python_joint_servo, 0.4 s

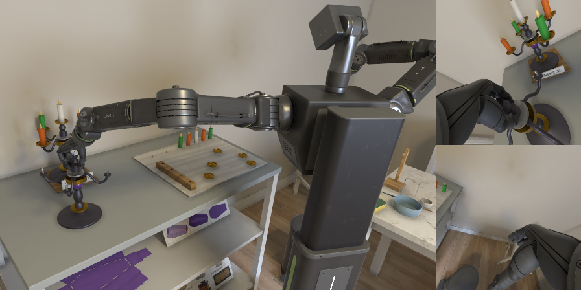R joints -10 128 16 118 99 -47 46, 482 -299 1184, 0 0 -100, 100 0 0, 81, tips 13 -10 103, 18 89 104, 3 90 105, -11 90 102, -24 88 86. L joints 66 123 -92 85 87 -36 30, 188 761 1009, -1 -2 -100, -51 -86 2, 19, tips 13 -24 104, 19 -56 105, 6 -55 105, -8 -36 47, -18 -35 43. Torso joints 768. Base. Camera -803 594 1543, 87 -25 -42, -24 -97 9
right.servo_j([-0.167, 2.233, 0.274, 2.065, 1.726, -0.814, 0.797])
right.gripper.move(0.081)
right.move_thumb(0.013, -0.010, 0.103)
right.move_index(0.018, 0.089, 0.104)
right.move_middle(0.003, 0.090, 0.105)
right.move_ring(-0.011, 0.090, 0.102)
right.move_little(-0.024, 0.088, 0.086)
left.servo_j([1.148, 2.145, -1.609, 1.485, 1.525, -0.624, 0.527])
left.gripper.move(0.019)
left.move_thumb(0.013, -0.024, 0.104)
left.move_index(0.019, -0.056, 0.105)
left.move_middle(0.006, -0.055, 0.105)
left.move_ring(-0.008, -0.036, 0.047)
left.move_little(-0.018, -0.035, 0.043)
torso.move(0.768)
base.move(0.000, 0.000, 0.000)

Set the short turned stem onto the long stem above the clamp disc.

right.servo_j([-0.165, 2.234, 0.274, 2.066, 1.725, -0.815, 0.798])
left.servo_j([1.667, 2.018, -1.736, 0.988, 2.134, -1.121, -1.062])
left.gripper.move(0.004)
left.move_thumb(0.013, -0.040, 0.099)
left.move_index(0.018, -0.046, 0.102)
left.move_middle(0.005, -0.044, 0.100)
left.move_ring(-0.008, -0.035, 0.047)
left.move_little(-0.018, -0.034, 0.043)
